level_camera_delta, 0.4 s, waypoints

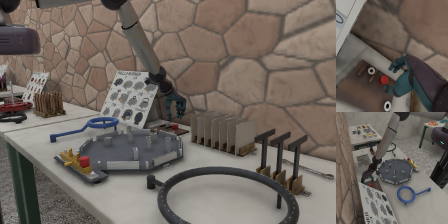R 25 298 1238, 0 100 0, 73 0 69, 43, tips 15 18 124, 24 75 126, 6 76 125, -10 40 66, -21 39 59. Base. Camera 1189, 0 22 98, 100 2 0

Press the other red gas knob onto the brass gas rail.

R500510499500500500499t500500500i500500500m500500500r500500500l500500499 B500500500
